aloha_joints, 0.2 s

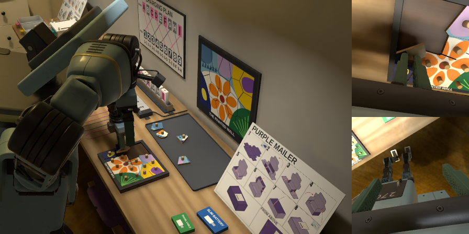R joints 3 136 58 123 147 -91 63, 256 -201 1294, 0 0 -100, 0 -100 0, 110. L joints 61 77 -77 137 60 -77 77, 268 318 863, 0 0 -100, 25 -97 0, 11. Torso joints 484. Base. Camera 188 -1056 1873, 19 82 -54, 97 -22 0
[1.058, 1.340, -1.352, 2.398, 1.040, -1.338, 1.351, 0.10, 0.052, 2.365, 1.019, 2.146, 2.565, -1.586, 1.101, 1.00, 0.484, 0.000, 0.000, 0.000]

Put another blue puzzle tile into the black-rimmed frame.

[1.040, 1.331, -1.363, 2.383, 1.015, -1.322, 1.351, 0.07, 0.052, 2.366, 1.019, 2.146, 2.565, -1.586, 1.100, 1.00, 0.484, 0.000, 0.000, 0.000]
